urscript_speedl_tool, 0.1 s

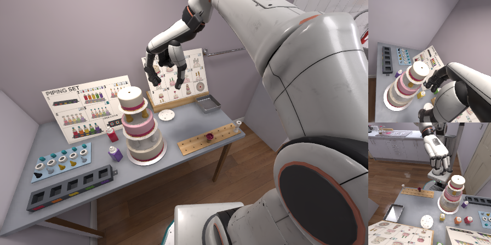R -62 259 457, -2 100 0, -94 -2 35, 61, tips 22 25 177, 34 108 178, 9 108 178, -14 57 94, -31 55 85. Base. Camera 1460, 0 72 70, 100 0 0

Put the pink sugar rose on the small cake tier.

speedl(in_tool([-0.093, -0.182, 0.092, -0.02, 0.04, 0.07]), a=5)
rq_move(145)
set_thumb([0.000, 0.010, 0.000])
set_index([0.000, 0.000, 0.000])
set_middle([0.000, 0.000, 0.000])
set_ring([0.000, 0.000, 0.000])
set_little([0.000, 0.000, 0.000])
set_base([0.000, 0.000, 0.00])
